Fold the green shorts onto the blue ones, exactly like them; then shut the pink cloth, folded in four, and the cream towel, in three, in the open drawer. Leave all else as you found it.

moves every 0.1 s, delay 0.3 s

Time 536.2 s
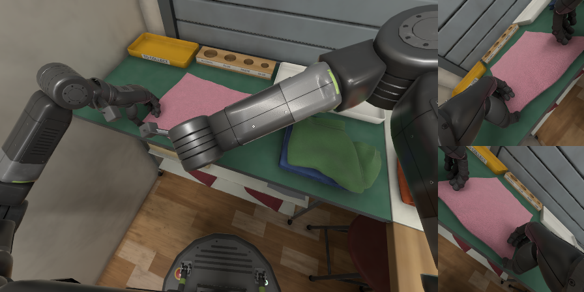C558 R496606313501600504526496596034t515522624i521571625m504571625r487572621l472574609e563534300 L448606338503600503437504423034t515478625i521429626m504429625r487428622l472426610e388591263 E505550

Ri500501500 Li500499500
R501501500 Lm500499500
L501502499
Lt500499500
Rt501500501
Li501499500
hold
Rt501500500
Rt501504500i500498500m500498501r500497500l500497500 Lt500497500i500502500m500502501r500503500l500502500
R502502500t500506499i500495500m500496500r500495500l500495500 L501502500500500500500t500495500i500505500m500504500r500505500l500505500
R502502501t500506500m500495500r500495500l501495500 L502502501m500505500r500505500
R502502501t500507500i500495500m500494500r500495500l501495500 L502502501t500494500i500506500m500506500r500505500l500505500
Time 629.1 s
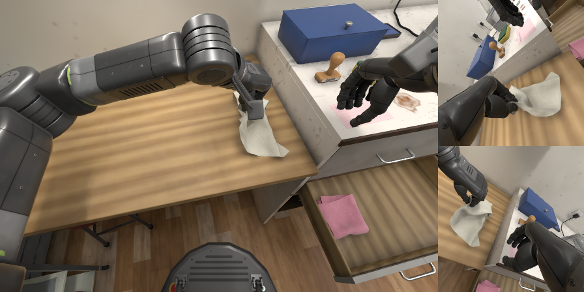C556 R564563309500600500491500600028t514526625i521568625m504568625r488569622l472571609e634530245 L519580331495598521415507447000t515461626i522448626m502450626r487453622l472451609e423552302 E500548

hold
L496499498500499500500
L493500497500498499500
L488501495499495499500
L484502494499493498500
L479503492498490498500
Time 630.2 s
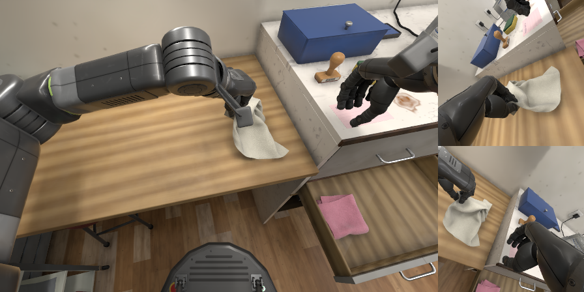C556 R564563309500600500491500600028t514526625i521568625m504568625r488569622l472571609e634530245 L507583327495598517427508432000t514461625i522448626m502450626r487453622l472451609e415554299 E500548

L472506493497487498500
L471505494497487498500
L470505494498487498500
L471506494499488498500
L471507495499488498500
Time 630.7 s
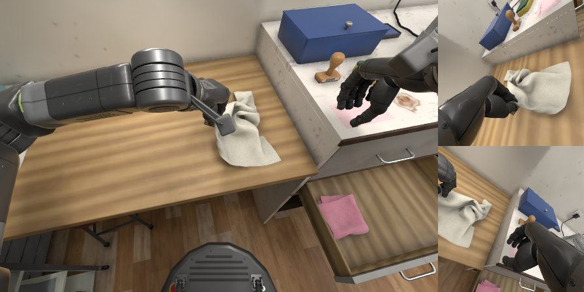C556 R564563309500600500491500600028t514526625i521568625m504568625r488569622l472571609e634530245 L494586324495599512444507418000t514461625i522448626m502450626r487453622l472451609e405556294 E500548

L471506496500488497500
L470506496500488497500e477502482
L470506496500488498500
L470507495499487498500
L470508495499487498500
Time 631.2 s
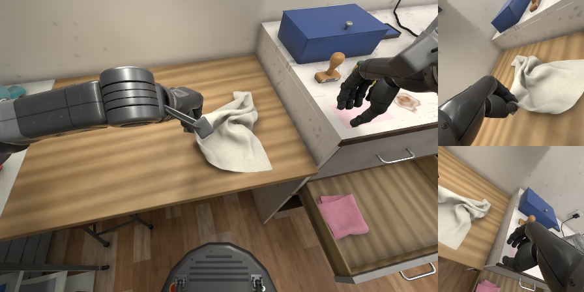C556 R564563309500600500491500600028t514526625i521568625m504568625r488569622l472571609e634531245 L482589322497599511460509409000t514461625i522449626m502450626r487453622l472451609e395559287 E500548

L470507496499487497500
L471507497500488497500
L474506498500489498500
L478505498500491498500
L484503498499494499500
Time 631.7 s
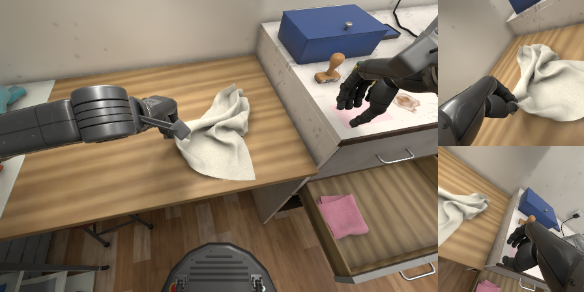C556 R564563309500600500491500600028t514526625i521568625m504568625r488569622l472571609e634531246 L468593321500600509479509403000t514460625i522449626m502450626r487453622l472451609e386560278 E500548

L490501499500496499500
L495500499
hold
hold
hold
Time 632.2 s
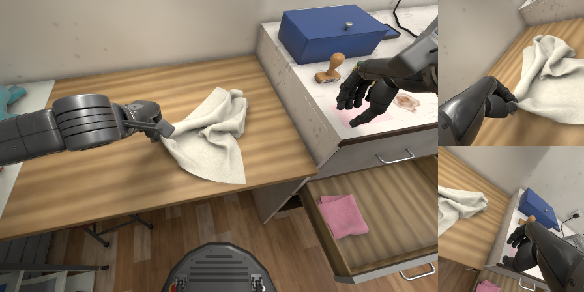C556 R564563309500600500491500600028t514526625i521568625m504568625r488569622l472571609e634531246 L461594320501600509489509401000t513460625i522449626m502450626r487453622l472451609e381561273 E500548

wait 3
R496499498t501498500i500502500m500502500r500502500l501502500
R491500497t500497500m500503500l501503500
R483501496500501500500r500502500
R477502495m500501500l500501500
R469503493500502500500
R464506491
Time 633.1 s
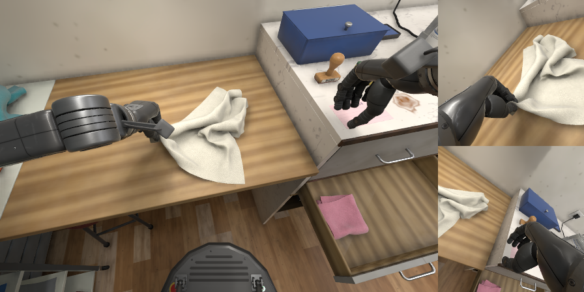C556 R561563309500600500492500600032t515523625i521570625m504571625r488571622l473573609e633529248 L461594320501600509489509401000t513460625i522449626m502450626r487453622l472451609e381561273 E500548

R461508490500502500500
R462510490500502500500e474478534
R463511491500502500500
R465512491500502500500
R466513490500502500500
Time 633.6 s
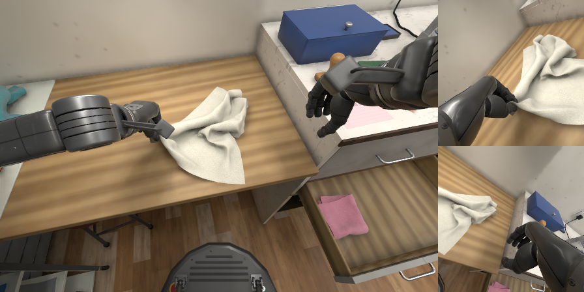C556 R544567305500600500495500600033t515523625i521570625m504571625r488571622l473573609e624521262 L461595320501600509489509401000t513460625i522449626m502450626r487453622l472451609e381561273 E500548

R466515490500503500500
R466517490501503500500
R466520489
R468523489502502501500e453496531
R469525490502503501500
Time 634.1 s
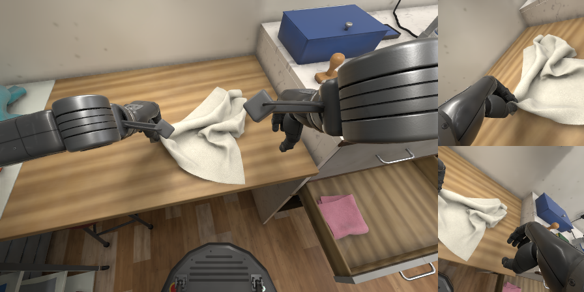C556 R529574301501600501499499600033t515523625i521570625m504571625r488571622l473573609e608514279 L461595320501600509489509401000t513460625i522449626m502450626r487453622l472451609e381561273 E500548

R474527492502503500500
R478529493501503500500
R484531494
R488533495501501501500
R492531497
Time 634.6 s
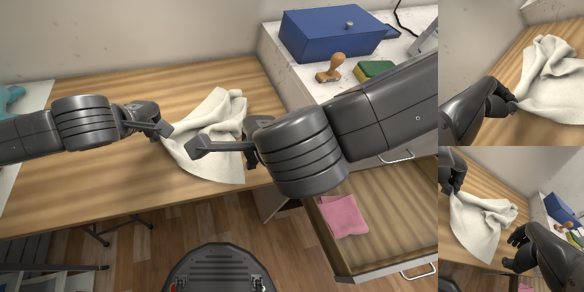C556 R515586297501600503503497600033t515523625i521570625m504571625r488571622l473573609e586515293 L461594320501600509489509401000t513460625i522449626m502450626r487453622l472451609e382561273 E500548

R495528498501500500500
R497521499
R499514498
R500506499
R501502499
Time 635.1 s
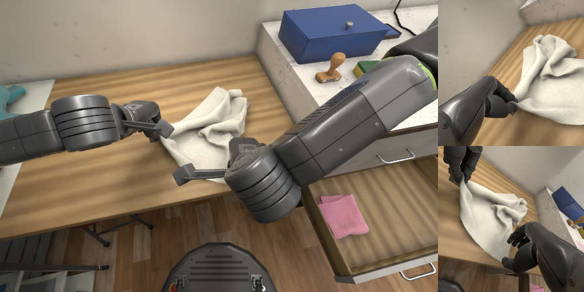C556 R511600296500600504504496600033t515523625i521570625m504571625r488571622l473573609e576525300 L461594320501600509489509401000t513460625i522449626m502450626r487453622l472451609e382561273 E500548

hold
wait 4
R502499499
hold
hold
hold
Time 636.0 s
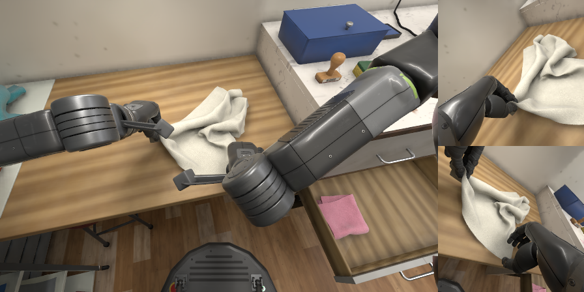C556 R511602296500600504504496600033t515523625i521570625m504571625r488571622l473573609e576526300 L461594320501600509489509401000t513460625i522449626m502450626r487453622l472451609e382561273 E500548

hold
R501504500
R502508502
R502512502
R502512502
R501509501
R501505500
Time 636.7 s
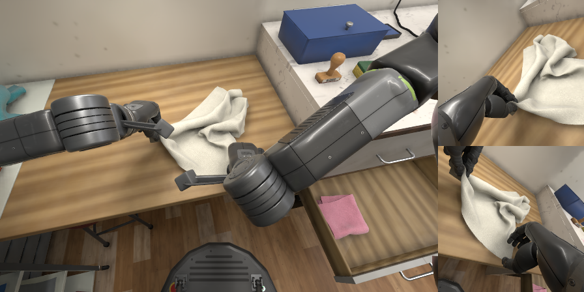C556 R511604297500600504504496600033t515523625i521570625m504571625r488571622l473573609e576528301 L461594320501600509489509401000t513460625i522449626m502450626r487453622l472451609e382561273 E500548

Rt501500500
hold
R502502500t501500500
hold
Rt501501500
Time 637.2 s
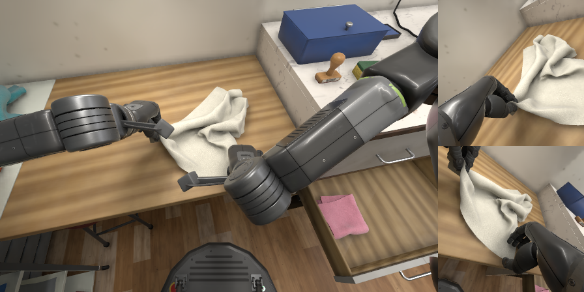C556 R511607297500600504503496600033t514523625i521570625m504571625r488571622l473573609e576529301 L461594320501600509489509401000t513460625i522449626m502450626r487453622l472451609e382561273 E500548

R501501499t501501500
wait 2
Rt501504500i500497500m500497500r500497500l500498500
R501501500t501506500i500495500m500495500r500494500l500495500
R501501501i500495500m500495500
R501501502t500506500i500495500m500495500r500494500l500495500
R501501503t500506500i500495500m500495500r500494500l500495500
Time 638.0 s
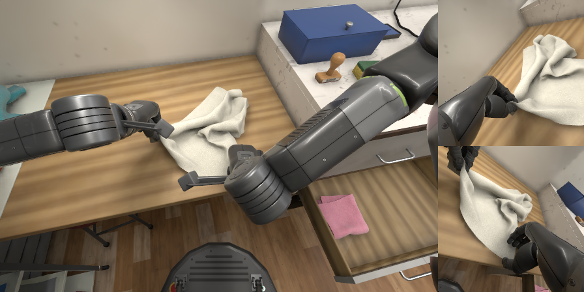C556 R511607297500600503503497600030t515523625i521568625m504568625r488568622l473571609e577529301 L461594320501600509489509401000t513460625i522449626m502450626r487453622l472451609e382561273 E500548

Rt500507500i500495500m500495500r500494500l500495500
R502501502t500508499i500495500m500495500r500494500l500495500
R502501502t501509499i500495500m500495500r500494500l500495500
R502501503t500508499i500495500m500495500r500494500l500495500
R501501502t500506500i500494500m500494500r500494500l500495500
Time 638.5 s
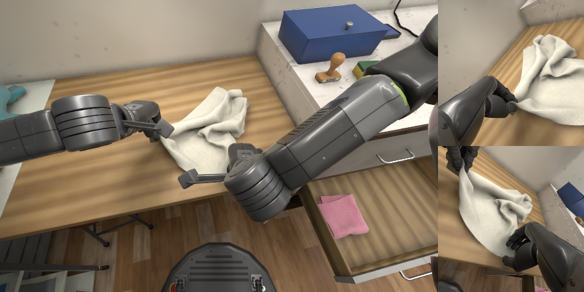C556 R511607298500600504503496600017t515528625i521560625m504561625r488559622l472563609e577529301 L461594320501600509489509401000t513460625i522449626m502450626r487453622l472451609e382561273 E500548

R501501502t500506500i500494500m500494500r500494499l500495500
Rt500506500i500494500m500494500r500494499l500494500
R501502502t500508499i500493498m500494499l500494500
R501502502t501509499m500494499l500494500
R502502502t502514496i499494498m500497499
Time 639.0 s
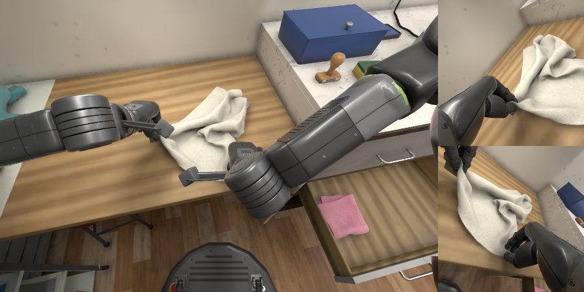C556 R511607300500600504503496600003t514534625i521553626m504552626r488549621l472555609e578529301 L461594320501600509489509401000t513460625i522449626m502450626r487453622l472451609e382561273 E500548

R502501501t504530487i498488495m501493496
Rt506543476i497479490m502488493
R501501500t506544472i499476487m502486492
R501501499
Ri497475486
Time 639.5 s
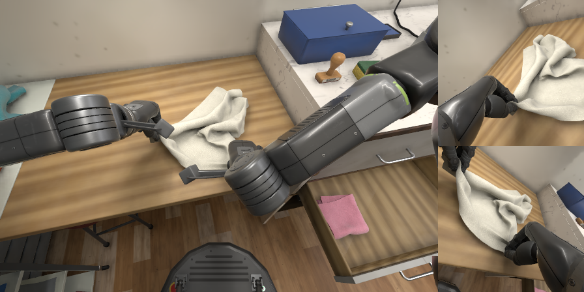C556 R512607300500600504504496600000t514542624i519549625m502550625r488547621l472549609e578529300 L461594320501600509489509401000t513460625i522449626m502450626r487453622l472451609e382561273 E500548

Rt507541474
hold
hold
hold
hold
